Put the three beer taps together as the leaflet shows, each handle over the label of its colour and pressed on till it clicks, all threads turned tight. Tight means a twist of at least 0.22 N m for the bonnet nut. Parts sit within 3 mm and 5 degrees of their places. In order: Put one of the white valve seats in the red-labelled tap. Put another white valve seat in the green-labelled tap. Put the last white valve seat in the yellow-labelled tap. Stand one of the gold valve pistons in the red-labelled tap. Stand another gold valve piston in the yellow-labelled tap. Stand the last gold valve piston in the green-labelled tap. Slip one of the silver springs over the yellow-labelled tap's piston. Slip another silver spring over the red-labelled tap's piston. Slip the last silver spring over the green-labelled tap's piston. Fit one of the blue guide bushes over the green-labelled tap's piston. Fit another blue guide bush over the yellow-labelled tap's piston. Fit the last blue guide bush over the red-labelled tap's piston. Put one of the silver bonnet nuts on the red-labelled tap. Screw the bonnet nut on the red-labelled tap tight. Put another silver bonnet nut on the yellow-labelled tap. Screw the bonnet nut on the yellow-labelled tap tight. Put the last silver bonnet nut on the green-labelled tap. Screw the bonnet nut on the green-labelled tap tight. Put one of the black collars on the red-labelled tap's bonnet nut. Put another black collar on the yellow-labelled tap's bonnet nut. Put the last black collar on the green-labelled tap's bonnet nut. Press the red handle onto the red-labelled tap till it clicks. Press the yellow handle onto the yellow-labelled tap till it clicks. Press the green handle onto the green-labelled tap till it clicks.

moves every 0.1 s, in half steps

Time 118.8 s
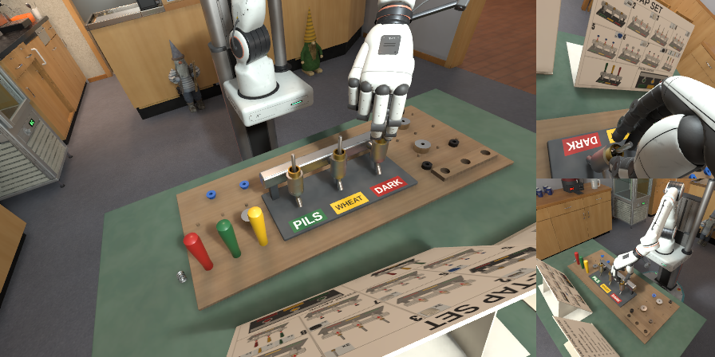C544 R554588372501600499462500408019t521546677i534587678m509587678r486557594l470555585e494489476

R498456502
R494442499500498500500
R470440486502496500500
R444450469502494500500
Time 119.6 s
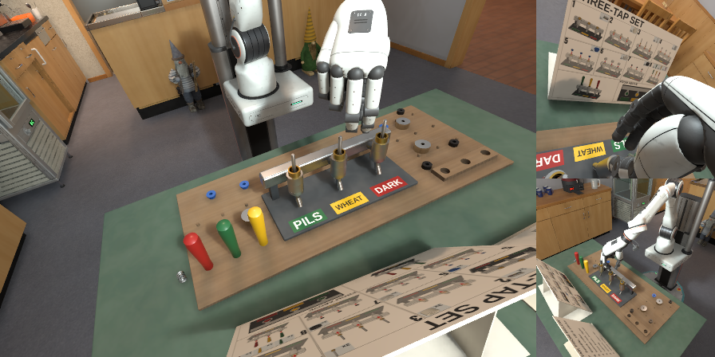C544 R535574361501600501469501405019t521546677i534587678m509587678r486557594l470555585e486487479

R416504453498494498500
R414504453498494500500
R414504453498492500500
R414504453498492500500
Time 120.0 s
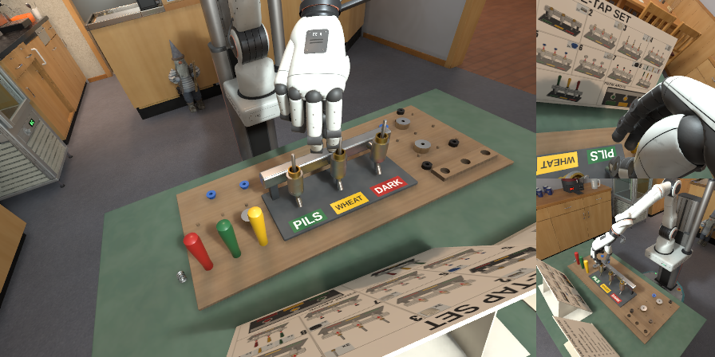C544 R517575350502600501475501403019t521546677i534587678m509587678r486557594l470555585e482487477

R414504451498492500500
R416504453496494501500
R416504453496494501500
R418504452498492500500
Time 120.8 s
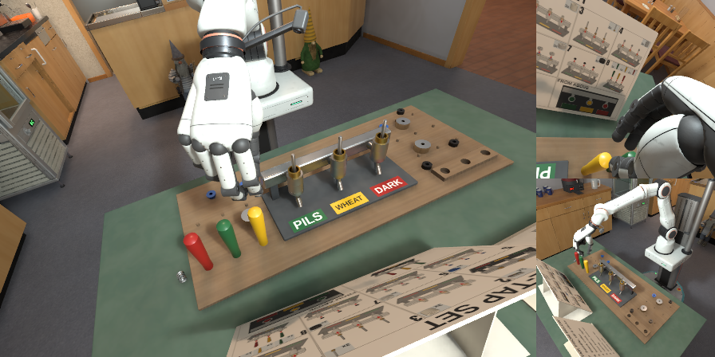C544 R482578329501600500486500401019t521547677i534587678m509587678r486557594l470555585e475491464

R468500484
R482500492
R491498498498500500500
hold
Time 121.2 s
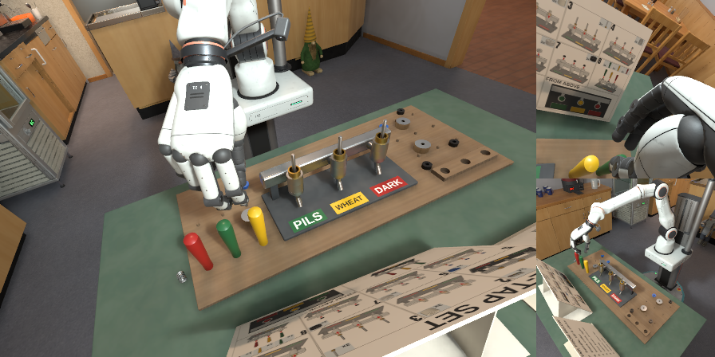C544 R477578326501600500487500401019t521547677i534587678m509587678r486557594l470555585e474492461

hold
hold
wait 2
Rt500493501i499509502m500495497
Rt500475503i498529504m498480479
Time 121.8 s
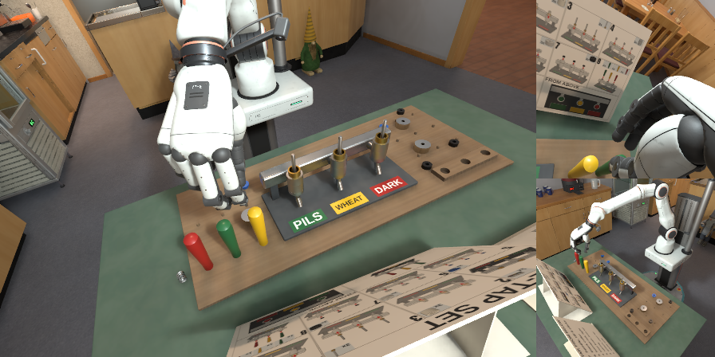C544 R477578326501600499487500401021t521545677i534589679m509586677r486557594l470555585e474492461

Rt501457502i493547502m499475454
Rt501453499i489549496m501484442
Rt500461495i490532494m502497454
Rm501501475
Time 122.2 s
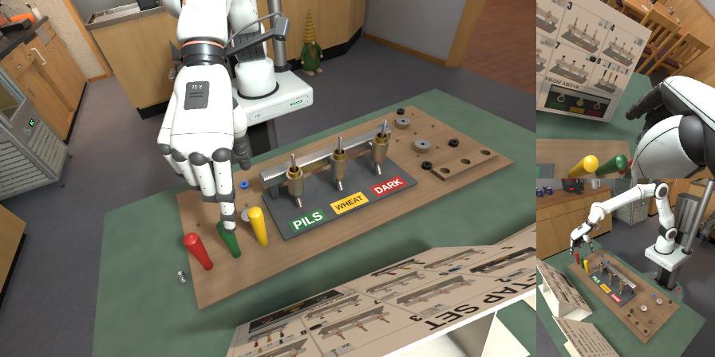C544 R477578326501600499487500401080t522499679i525640679m508561622r486557594l470555585e474492461

Rm500500490
Rt500497499
Rt500502501i499497501
R494498501500496500500t500508501i499491501
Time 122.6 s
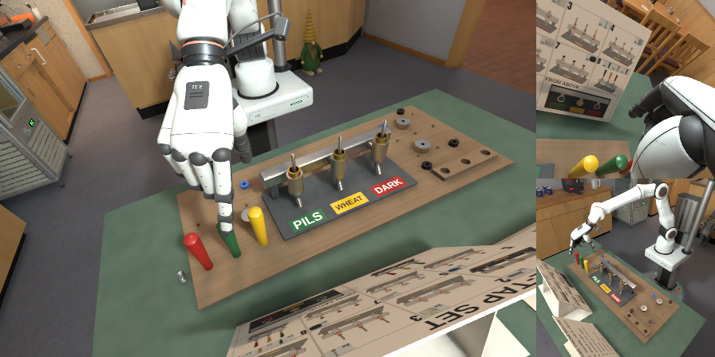C544 R477578326501600499487500401098t521485675i522646677m509562606r486557594l470555585e474492461

R487500499500494500500t500514501i499488501
R478510493498490500500t500513501i500490500
R469522488498484500500i500495498
R456534485500478500500i500494499
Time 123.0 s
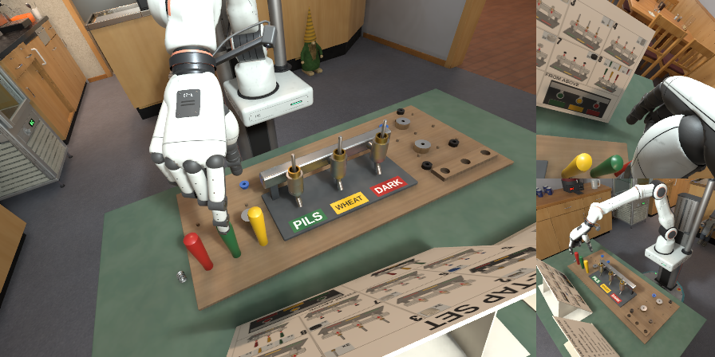C544 R474579325500600499493499400076t521499679i521632679m509562606r486557594l470555585e472493459

R450540484500474500500t500502498i500490500
R445542483500474498500t500508499i500488500
R445542483498474498500t500510500i500489500
R445542483498474498500t500511500i500489500
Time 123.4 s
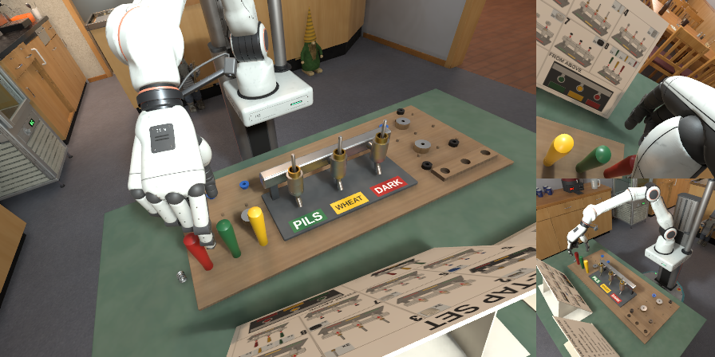C544 R461590320500600500516500401062t521507677i521619678m509562606r486557594l470555585e466498451

R447542483498474498500t500511500i500488500
R447542483500474498500t500510500i500488500
R447542483500474500500t500510500i500487500
R447542483498474500500t500510500i500487500
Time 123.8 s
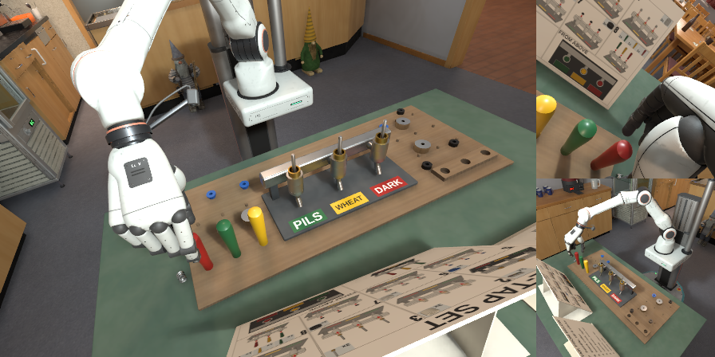C544 R450599316500600500535500406042t521520677i521604678m509562605r486557594l470555585e458506441

R448542485498476498500t500510500i500493500
R451544484500476498500t500510500i500494500
R456546485500478500500t500511500
R469542490500484500500t500502500
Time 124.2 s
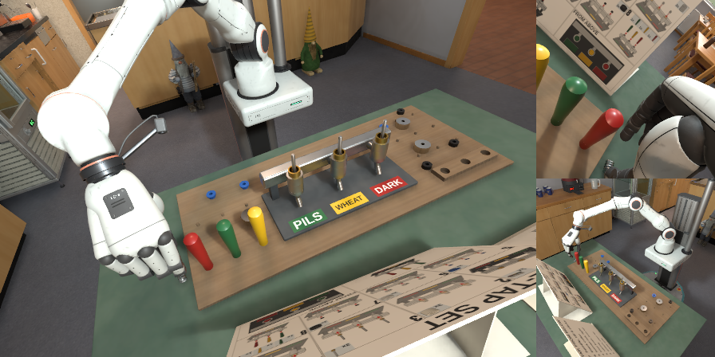C544 R439609312500600500552500415025t521532677i522596679m509562605r486557594l470555585e450518432

R478534494498490498500t500503499i500494499m500500498r500500498l501501498
R491522498498494500500t500502500i499499500m500500501r499500500l501500500
R496514501t500505500m500500501r500500501
Ri500501500r500500501l500500501
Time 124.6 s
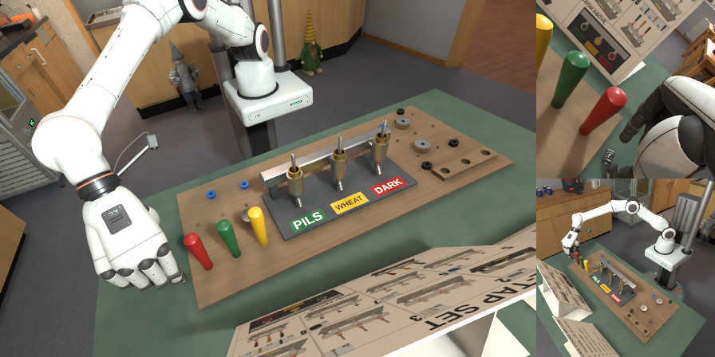C544 R436615311500600499557499418021t521536677i521594678m509562605r486557594l470555584e447524429

R501500504t500502500i500498499
Rt500502500i501500500m499500500
hold
Ri500501500
hold
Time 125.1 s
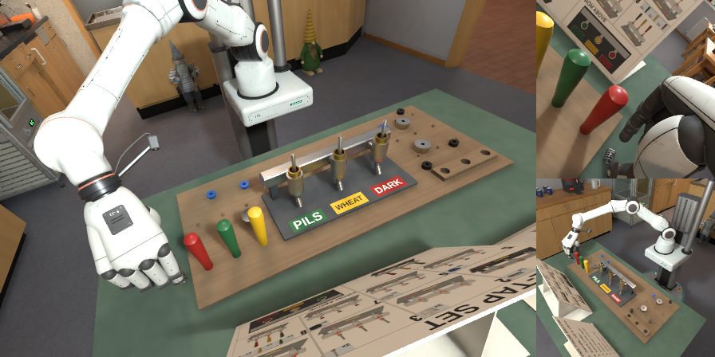C544 R436615311500600499557499418017t521539677i522593678m508562606r486557594l470555585e447523429

hold
R502496502
hold
Ri500501500
Rm499500500
Ri501500500
R501502504
R500510502498500498500m499500500
R500518502495498497500i501501500
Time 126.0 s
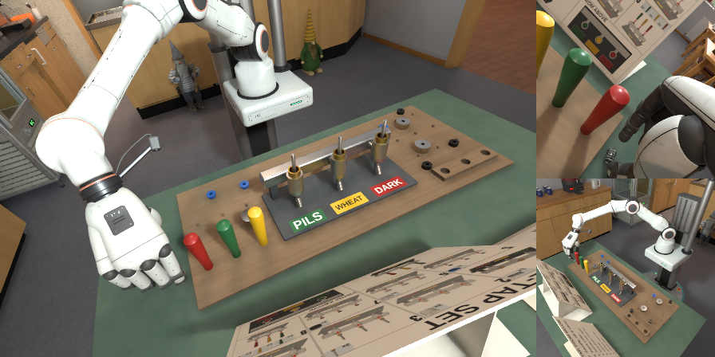C544 R436617311500600499557499418017t521539677i524593678m507562606r486557594l470555585e447523429

R500526502495498495500
R500526502495498497500
R500520502
R500508502498500498500
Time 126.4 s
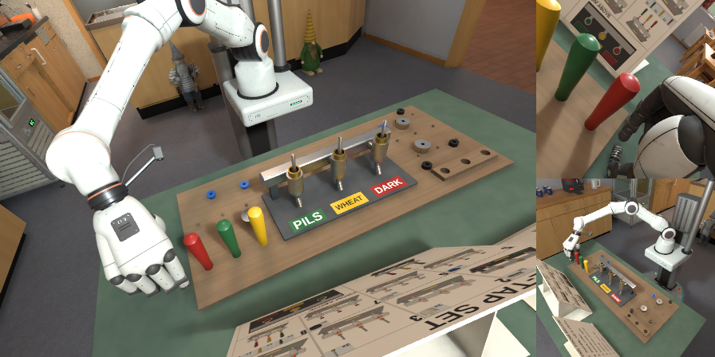C544 R436622311503600496558495419017t521539677i525594678m507562606r486557594l470555585e446525428

hold
Ri501500500m499500500
hold
hold
R502500502
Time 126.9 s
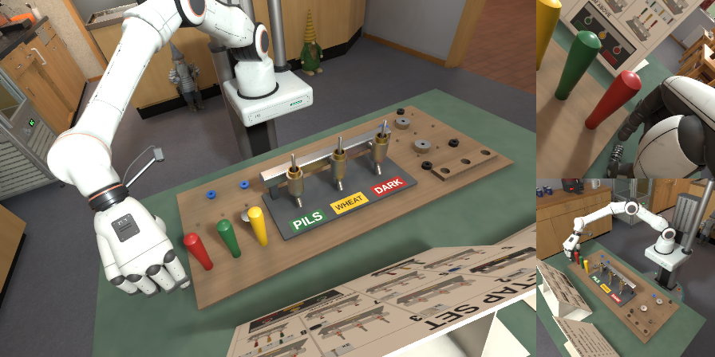C544 R436623310503600495558494419017t521539677i526593678m506562606r486557594l470555585e446525428

R502504502
R500506502
R500506502
R500498502
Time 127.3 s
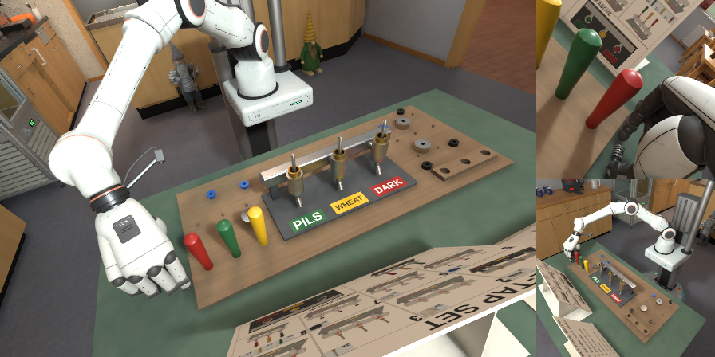C544 R436623310503600495558494419017t522539677i526593678m506562606r486557594l470555585e446526428

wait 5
R500496502
Rt500503500i499501500
Rt500505500i499499500
Rm499500500
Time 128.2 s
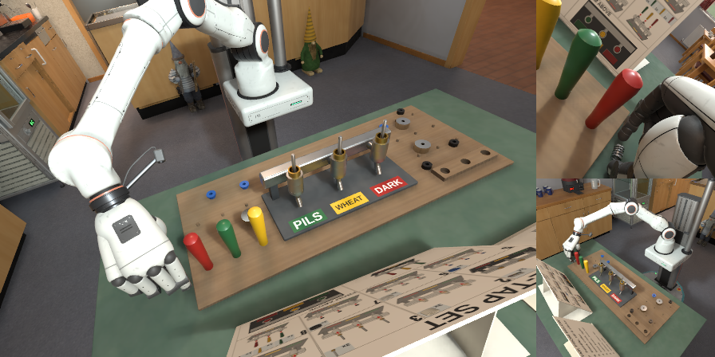C544 R436623310503600495558494419015t522542677i526594678m506562606r486557594l470555585e446526428

Rt500504500
Rt500504500i500498500
Rt500504500
Rt499504500i500498500m499500500
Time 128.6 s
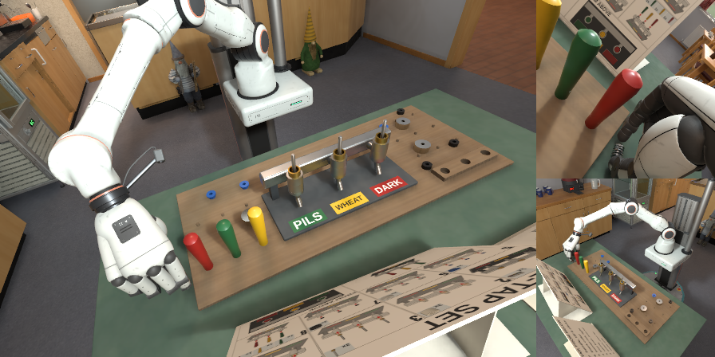C544 R436623310503600495558494419009t522547677i526592678m505562605r486557594l470555585e446526428

Rt499504500i500498500
Rt500504500i501498500m499500500
Rt500504500i501498500m499500500
Rt500504500i501498500m499500500
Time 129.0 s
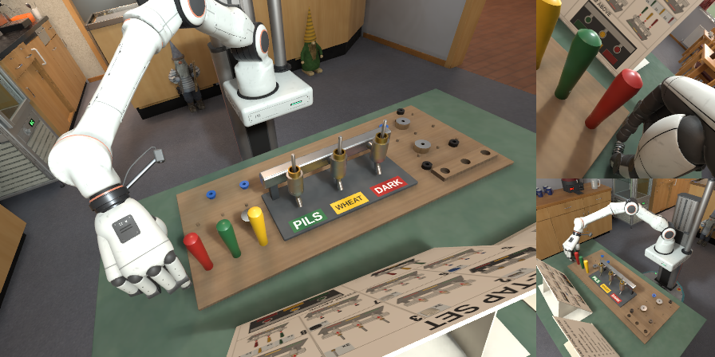C544 R436623310503600495558494419003t521551677i527591678m504561605r486557594l470555585e446526428

Rt500504500i499498500
Rt501502499i498500499m501500500r500500499
Rt501502499i497499499m502501497r500500496l501501497
Rt500503499i497496499m502500496l501500496
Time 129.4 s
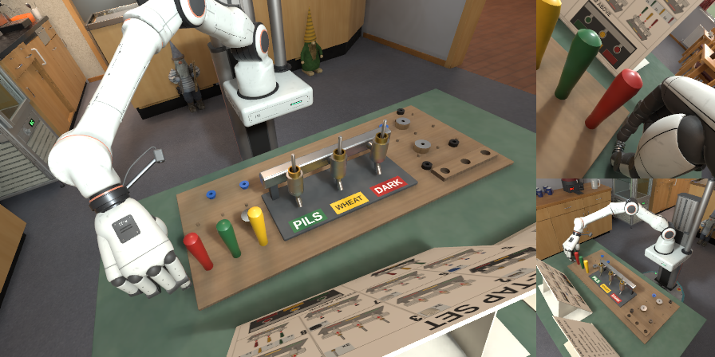C544 R436623310503600495558494419002t521553677i527591678m505561605r486557593l470556584e446526428

Ri498496499m502500495r500500496l501500496
Rm502500496r500501496l500501497
Ri499497499m501501496
Rt500504499l500501498
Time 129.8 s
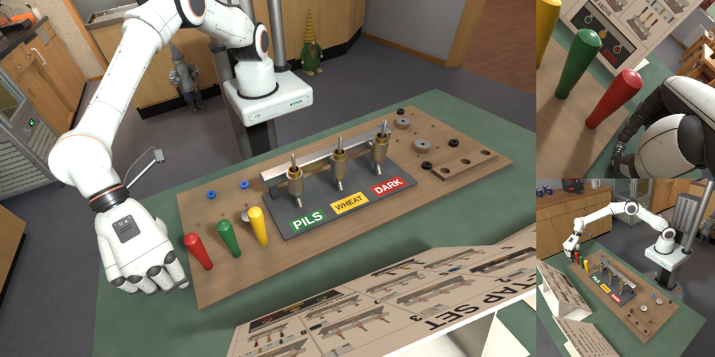C544 R436623310503600495558494419002t521553677i524590678m508562598r486558588l470557579e446526428

R500496502m500500498r500501499
R500492502m501500499r500501499
R500488502500498500500
R495484507500496500500
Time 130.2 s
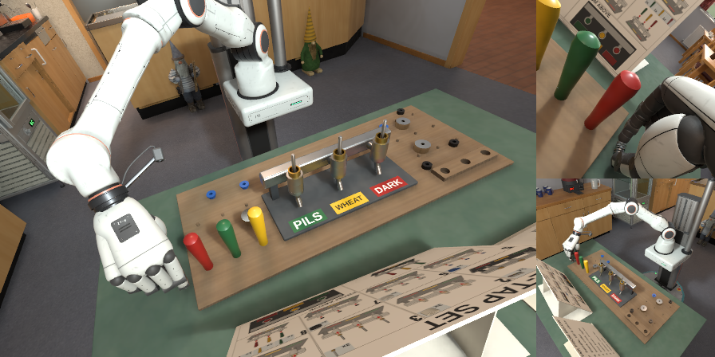C544 R436622310503600495558494419002t520553677i523590678m509562597r486559586l469557578e446526428

R487484515500492500500
R475488526500484500500
R466494534500478500500
R459500539500476500500
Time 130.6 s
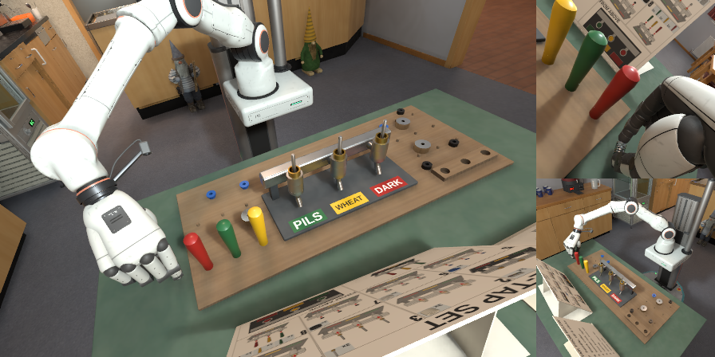C544 R431620315503600495567494426002t520553677i523590678m509562597r486559586l469557578e443526429

R457498540500474500500
R456498542502474500500
R456498542502474500500
R456500542502472500500
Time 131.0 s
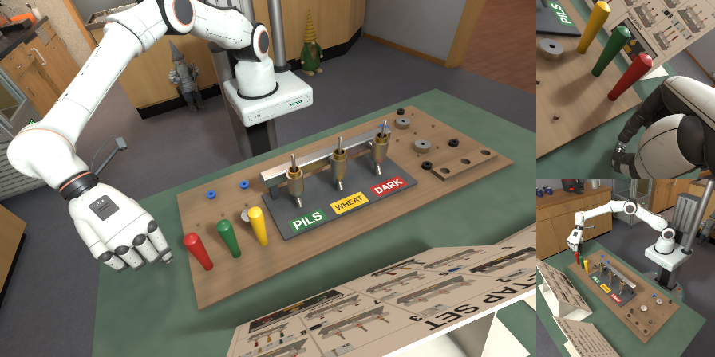C544 R422620323503600495580494440002t520553677i523590678m509562597r486559586l469557578e436529430

R456498540504472499500
R459498539504476499500
R463498537502478500500
R472498531502482500500
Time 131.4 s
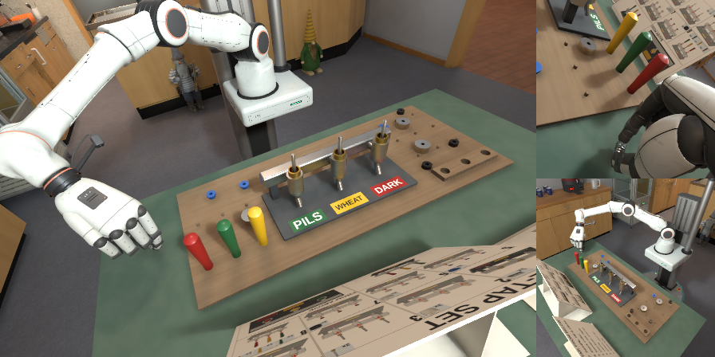C544 R413620331504600496590494456002t520553677i523590678m509562597r486559586l469557578e431535430

R480500521504486499500
R492502512
R499506506
R501510504
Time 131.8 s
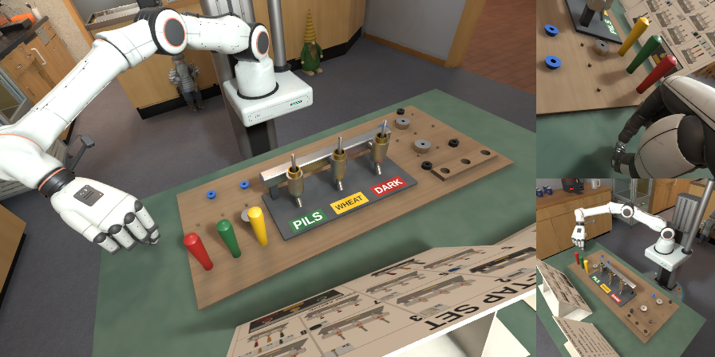C544 R410621334505600497592495462002t520553677i523590678m509562597r486559586l469557578e429539429

R500512502
R500510502
R502504502
hold
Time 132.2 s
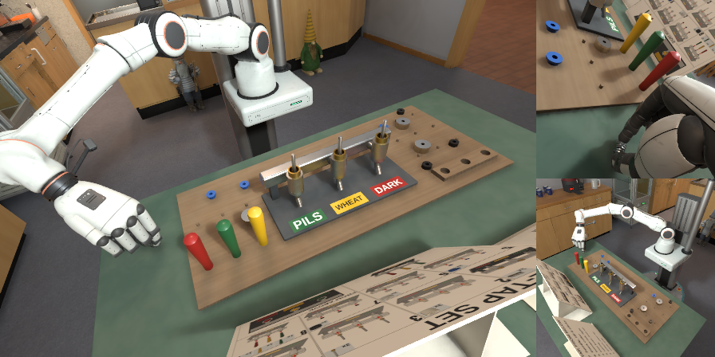C544 R410623334505600498592495462002t520553677i523590678m509562597r486559586l469557578e428540429

hold
hold
Rt500502500i500499500
Rt500501500i500499500
Rt500499500i500501500
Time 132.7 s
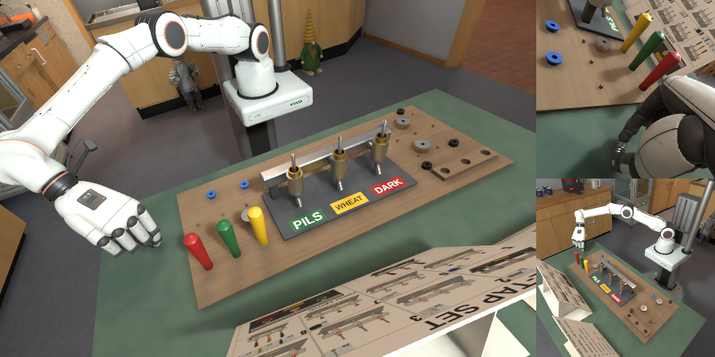C544 R410623334505600498592495462004t520552677i523591678m509562597r486559586l469557578e428540429

Rt500498500i500502500
Rt500497500i500503500
Rt500497500i500503500
Rt500491500i499504500m500500503r500499503l500499502
Rt501490500i499502500m500499505r500498504l501498504
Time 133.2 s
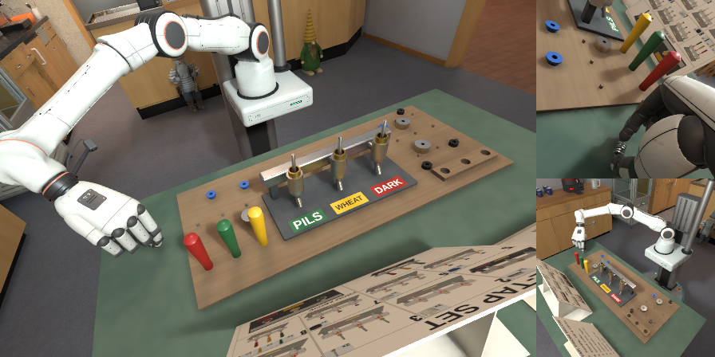C544 R410623334505600498592495462012t520546677i523596678m509562598r486558588l469556579e429540429

Ri498500500m500498505r500498504
Ri499497500m500499505r500500503l500500502
R500494502i499496500r500500503l500500502
R501486504l500500502
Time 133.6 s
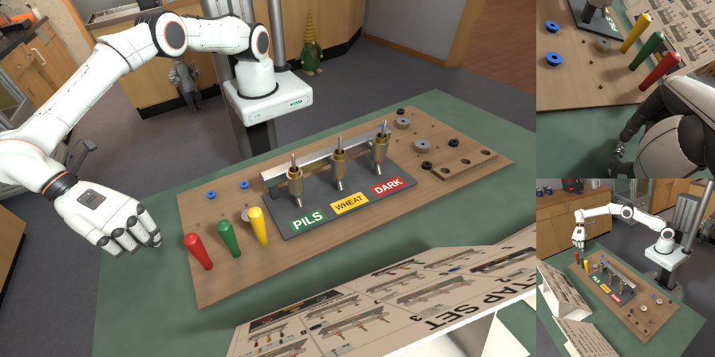C544 R410623334505600498592495462016t521540677i522594678m509561604r486557592l469555583e428540429

R505478503500502502500m500501502l501500502
R510476500501506504500
R510480498503510503500
R505486497506516501500r500500501
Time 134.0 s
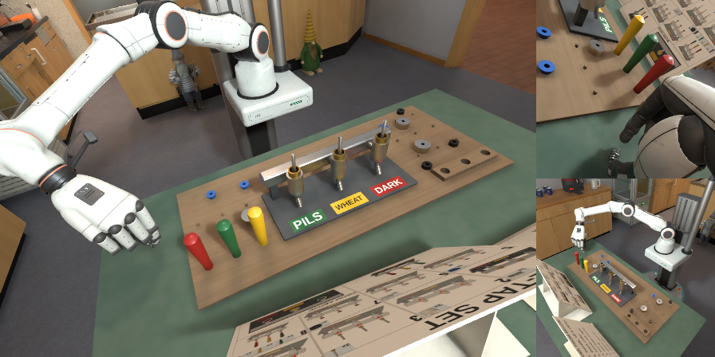C544 R411619334503600500590497457016t521540677i522593678m509561605r486557593l470555584e430536430

R500490498509524496500
R498492498511532494500
R496492501512538491500
R498492500514544489500
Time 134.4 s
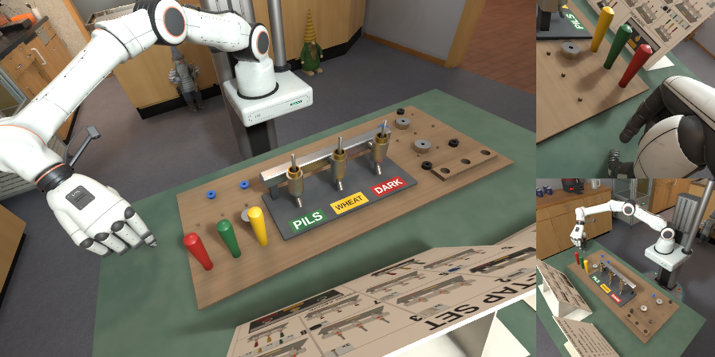C544 R411618333508599507578498438016t521540677i522593678m509561605r486557594l470555584e430534431

R496492499514548487500
R494492501511550483500
R493496504508550482500
R493498504508550482500
